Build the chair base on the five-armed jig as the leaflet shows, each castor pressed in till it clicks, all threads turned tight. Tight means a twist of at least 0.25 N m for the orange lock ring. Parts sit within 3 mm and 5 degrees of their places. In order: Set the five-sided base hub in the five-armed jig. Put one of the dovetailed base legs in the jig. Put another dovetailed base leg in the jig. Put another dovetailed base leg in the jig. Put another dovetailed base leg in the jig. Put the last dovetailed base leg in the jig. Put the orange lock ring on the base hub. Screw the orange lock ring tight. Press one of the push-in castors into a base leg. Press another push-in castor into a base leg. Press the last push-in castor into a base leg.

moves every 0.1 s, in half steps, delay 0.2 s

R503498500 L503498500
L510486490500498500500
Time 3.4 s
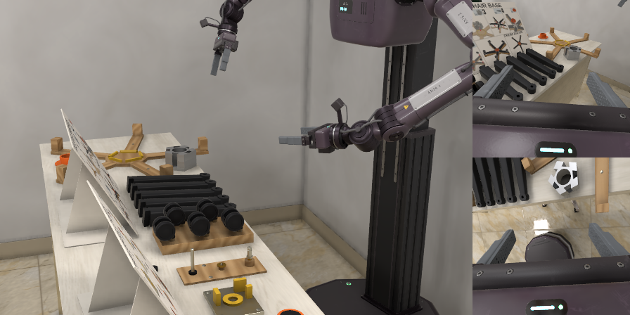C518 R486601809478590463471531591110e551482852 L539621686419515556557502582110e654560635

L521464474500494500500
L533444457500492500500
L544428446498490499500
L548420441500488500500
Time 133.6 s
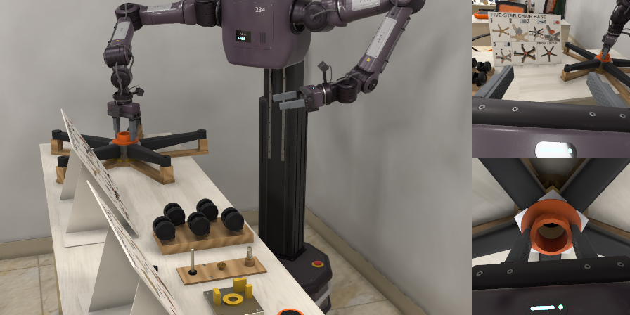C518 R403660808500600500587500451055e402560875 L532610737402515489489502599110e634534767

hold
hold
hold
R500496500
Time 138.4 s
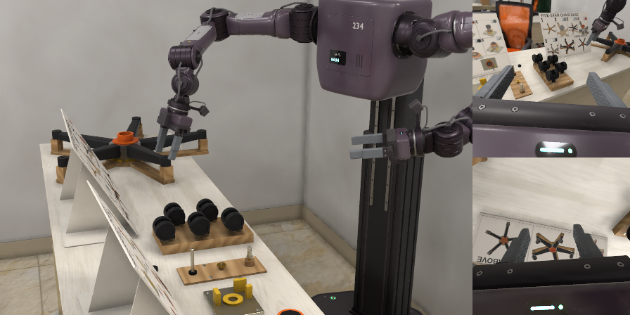C518 R450643706471595486559506419064e485557788 L569610617403515521521502598110e675534618

B523563479
B523562479
B522560480
B521558481
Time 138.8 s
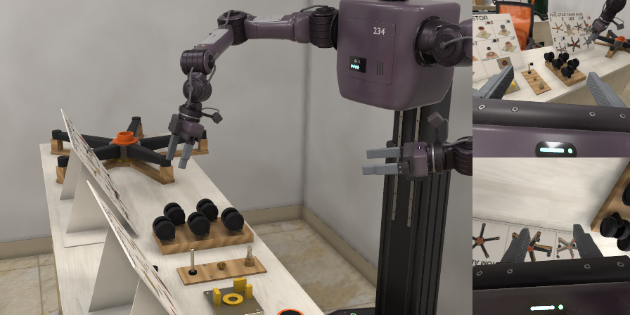C518 R459643687470595488553506416064e500557766 L572610591405515527527502596110e678534585

B520555482
B519553482
B518550483
B517546484
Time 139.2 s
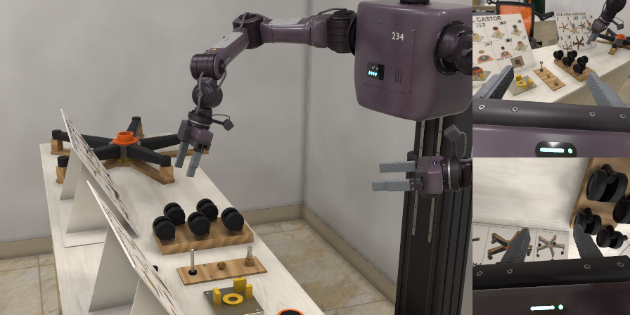C518 R466643670469595490548506413064e512557747 L573610567407515532533502594110e678534554

B516543486
B515540487
B513536488
B511532489
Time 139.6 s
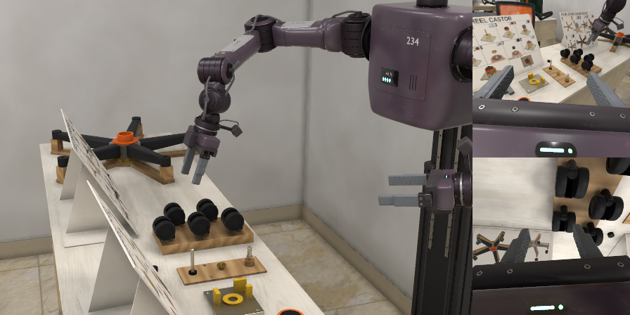C518 R471643655469595492543506410064e522557727 L573610547408515537538502592110e677534525

B510528490
B509524492
B507520494
B505516495
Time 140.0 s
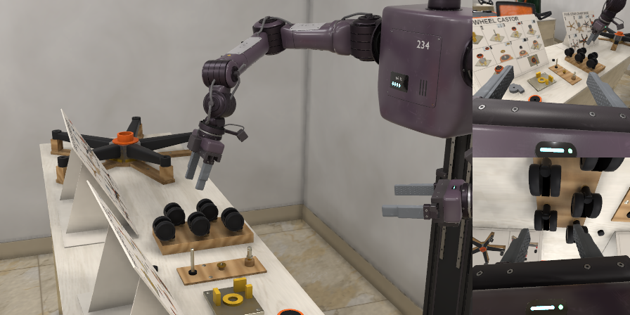C518 R474643647469595492541506409064e526557718 L572610536409514540541502591110e676534513

B504512496
B503507497
hold
hold
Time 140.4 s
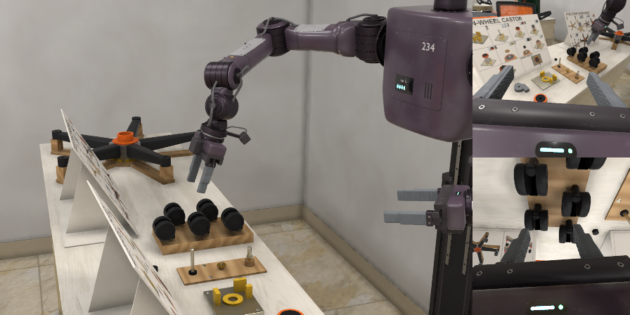C518 R475643643468595493540506408064e529557712 L572610530410514541542502591110e675534504

hold
hold
hold
hold
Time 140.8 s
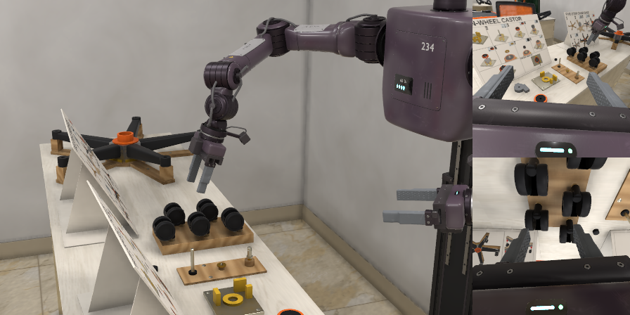C518 R475643643469595493539506408064e529557712 L572610530410515541542502591110e675534504

R493496487497502500500
R481494469496506499500
R470494448494508498500
R462496433493510499500
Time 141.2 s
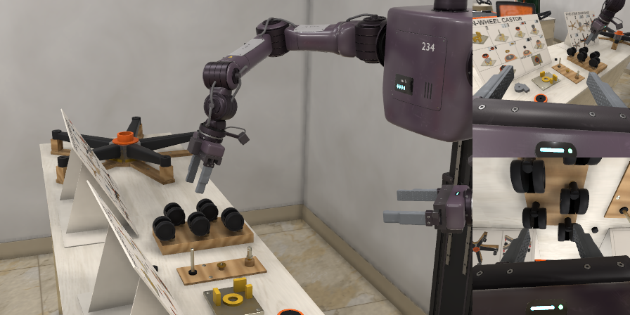C518 R473643640469595492537504407064e527558709 L572610530410515541542502591110e675534504

R463514444494510501500
R471534466
R482538488497502500500
R491528498
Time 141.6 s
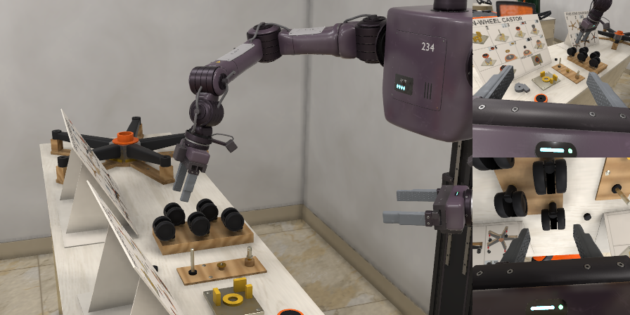C518 R465645628469595490532501405064e522559699 L572610530410515541542502591110e675534504

R497514503
hold
hold
R496512499
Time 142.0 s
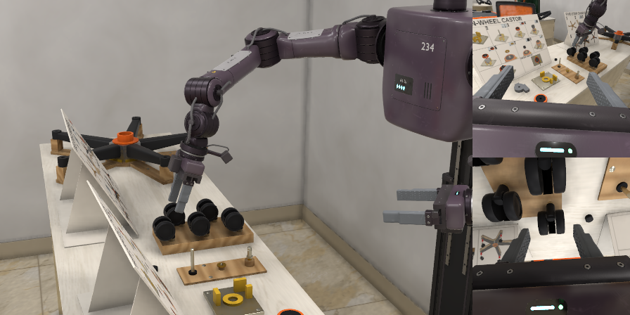C518 R463650627469594490531500405064e521562696 L572610530410515541542502591110e675534504

R490524497
R487534497e490506471
R485538496e492508472
R485538496e493518471
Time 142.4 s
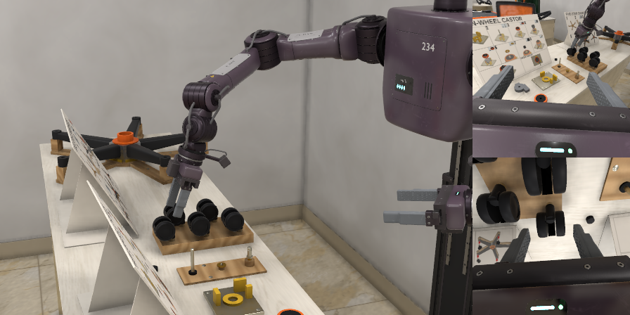C518 R461654627469594490531500405064e520563694 L572610530410515541542502591110e675534504

R488540498e496526473
R490538497e496522473
R490538497
R488534498
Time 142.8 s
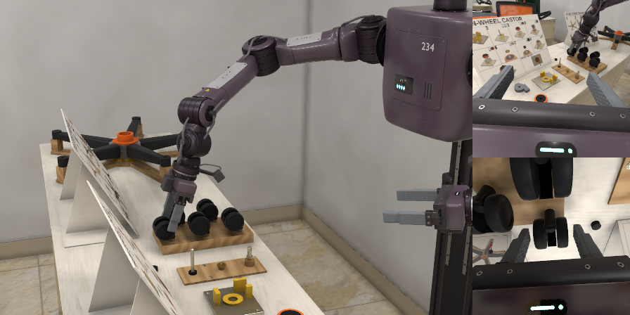C518 R458663626469594490531500405064e519566689 L572610530410515541542502591110e675534504

R493526499
R497512500
hold
R502498501
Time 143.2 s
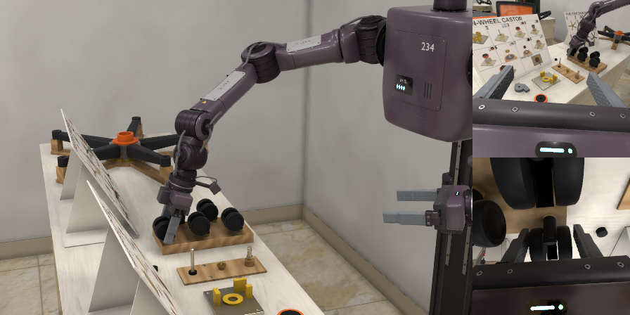C518 R456670625469594490531500405064e519570685 L572610530410515541542502591110e675534504

R502498501500500500473
hold
hold
hold
hold
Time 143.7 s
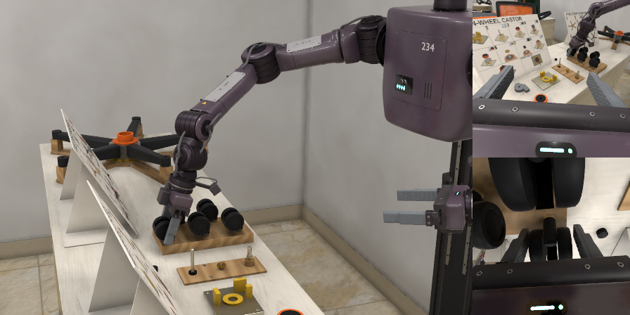C518 R456671625469594490531500405060e519570685 L572610530410515541542502591110e675534504

hold
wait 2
R502478501
R502456501
R500436503500502500500
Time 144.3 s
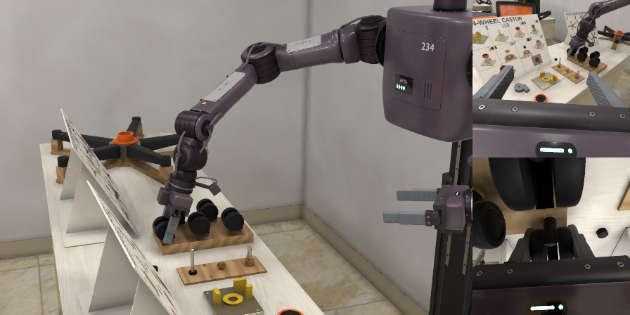C518 R456670625469594490531500405050e519570685 L572610530410515541542502591110e675534504

R501428506
R498428519500504500500
R494436539500510500500
R486452568497520500500e510472539
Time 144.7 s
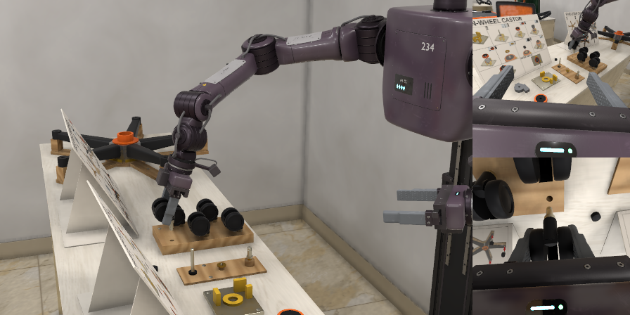C518 R455656626468594490530500405050e519565689 L572610530410515541542502591110e675534504

R480468594497526500500e516482547
R479478612497530500500e521488550
R478486619497532500500
R478488619497532503500
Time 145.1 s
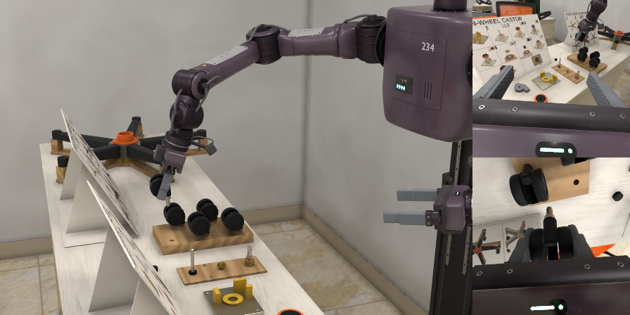C518 R452647642467594494515499401050e521560698 L572610530410515541542502591110e675534504

R484488618499534502500
R486488618497534500500
R485490620497532500500
R487490621498532499500
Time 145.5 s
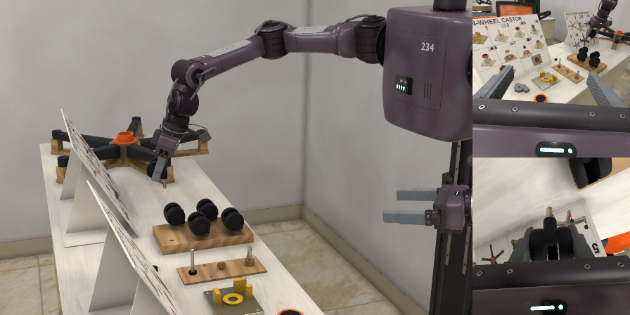C518 R447644669466594501489497401050e528559710 L572610530410515541542502591110e675534504

R491492622500532500500
R492490620500534500500
R492490620500534500500e511494512
R494490619500534500500e506492505
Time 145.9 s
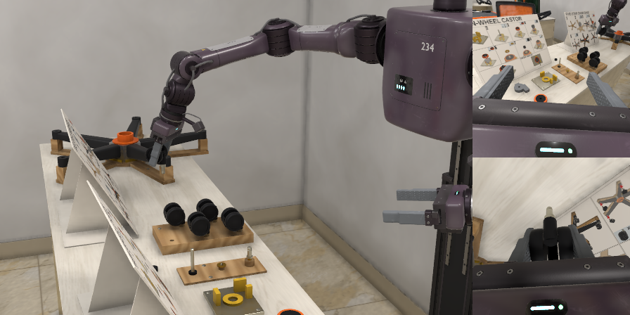C518 R444643696467594508465496407050e533558717 L572610530410515541542502591110e675534504

R495488620502534501500e500498500
R498488620503534500500e488500490
R501488619504534498500
R500488614506534499500
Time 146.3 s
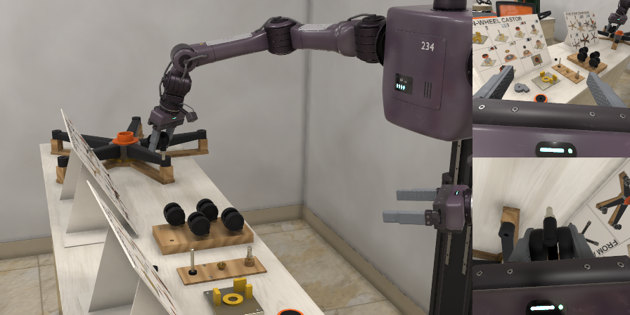C518 R442641726471594517438496421050e534557718 L572610530410515541542502591110e675534504

R502492605507532498500
R503500575506522499500
R504510539504512501500
R504516524504508501500e471522450
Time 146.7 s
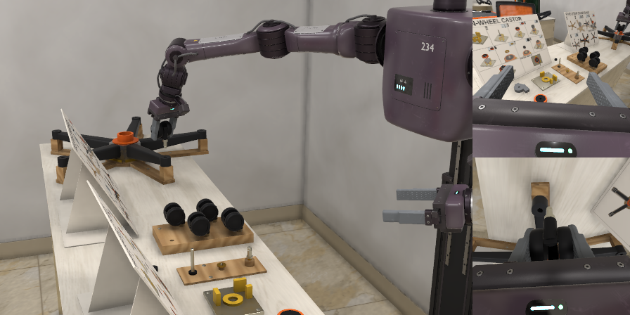C518 R442640747477594526423499436050e529559712 L572610531410515541542502591110e675534504

R504518524502508501500e471526443
R502516517502506501500e483526458
R501520508e494524479
R504520501e501516493
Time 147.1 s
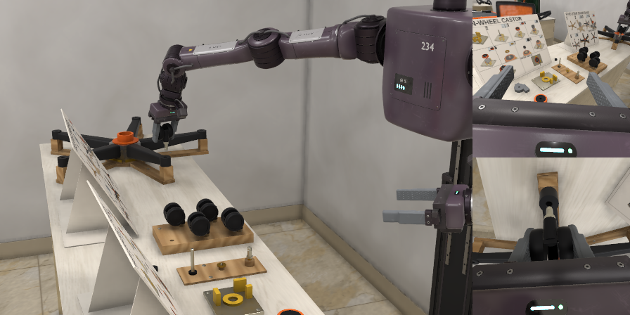C518 R442645754479593529419500442050e523565700 L572610530410515541542502591110e675534504

R506510499e498506499
Re500502497
hold
hold
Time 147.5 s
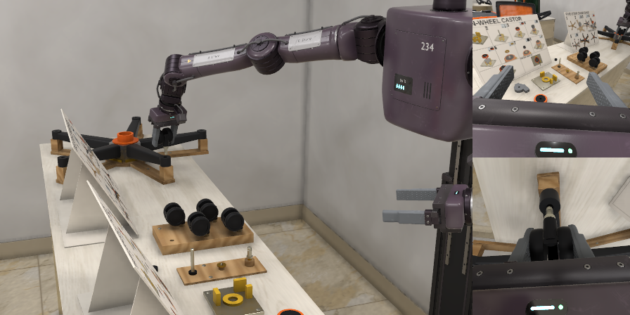C518 R442648754479593529419500442050e523566699 L572610531410515541542502591110e675534504

hold
hold
R507494498
hold
hold
